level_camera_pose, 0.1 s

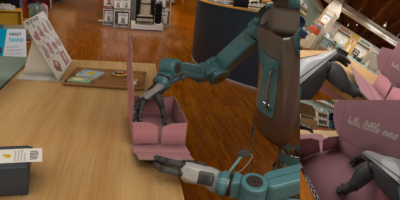R 37 511 1337, 15 90 -42, -90 -6 -44, 80, tips 18 0 125, 21 96 126, 5 95 125. L 91 498 1013, -57 13 81, 81 26 53, 86, tips 15 4 124, 21 -97 126, 4 -97 125. Base. Camera 1310, 2 31 95, 100 -6 0
R509628584515590458410494456080t500500500i500500500m500500500 L523625503443513581581526553086t500500500i500500500m500500500 B500500500

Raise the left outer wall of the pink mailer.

R510630584515590458410495456084t498497500m500502501 L521621506455520587589517542086i500499499
